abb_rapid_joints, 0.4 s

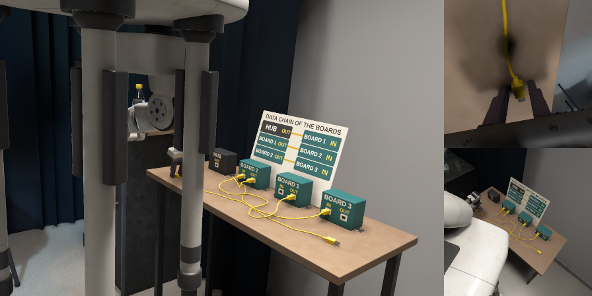R joints -81 70 93 99 -55 -91 -92, 696 307 14, 7 25 -96, -96 27 0, 31. Torso joints 662. Camera -561 -591 499, 85 47 -23, 49 -87 7
MoveAbsJ [-81.2,70.3,92.7,98.6,-54.8,-90.7,-92.3], vmax, fine, tool0;
g_MoveTo 30.8;
Set_torso [662.1];

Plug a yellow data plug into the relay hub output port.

MoveAbsJ [-81.2,70.2,92.8,98.5,-54.7,-90.7,-92.3], vmax, fine, tool0;
g_MoveTo 0.0;
